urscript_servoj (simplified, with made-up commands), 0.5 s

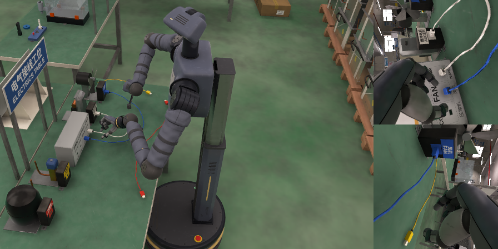R joints 54 55 -107 117 18 -115 89, 335 -398 96, -36 -67 -65, 88 -48 0, 23, tips 16 20 124, 15 74 125, 6 43 74, -10 40 66, -21 39 60. L joints 23 24 -67 111 -10 -56 -10, 466 -8 106, 69 21 -70, -28 96 1, 23, tips 16 -21 124, 15 -73 126, 7 -44 74, -10 -40 66, -22 -39 59. Torso joints 814. Base. Camera 158 1471 1481, -6 -75 -66, -100 2 7
right: servoj([0.9500, 0.9586, -1.8706, 2.0478, 0.3211, -2.0088, 1.5495])
right: rq_move(193)
right: set_thumb([0.016, 0.020, 0.124])
right: set_index([0.015, 0.074, 0.125])
right: set_middle([0.006, 0.043, 0.074])
right: set_ring([-0.010, 0.040, 0.066])
right: set_little([-0.021, 0.039, 0.060])
left: servoj([0.3932, 0.4175, -1.1684, 1.9455, -0.1708, -0.9775, -0.1719])
left: rq_move(194)
left: set_thumb([0.016, -0.021, 0.124])
left: set_index([0.015, -0.073, 0.126])
left: set_middle([0.007, -0.044, 0.074])
left: set_ring([-0.010, -0.040, 0.066])
left: set_little([-0.022, -0.039, 0.059])
set_torso([0.814])
set_base([0.000, 0.000, 0.0000])

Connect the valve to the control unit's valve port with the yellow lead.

right: servoj([1.0141, 0.9707, -1.8731, 1.9128, 0.6415, -2.0044, 1.7533])
right: set_thumb([0.015, 0.020, 0.124])
right: set_middle([0.006, 0.043, 0.075])
right: set_ring([-0.010, 0.041, 0.066])
left: servoj([0.3187, 0.3631, -1.1613, 1.9728, -0.3287, -1.1008, -0.1088])
left: rq_move(193)
left: set_thumb([0.016, -0.020, 0.125])
left: set_middle([0.007, -0.043, 0.074])
left: set_little([-0.021, -0.039, 0.059])
set_base([0.000, 0.000, 0.0002])
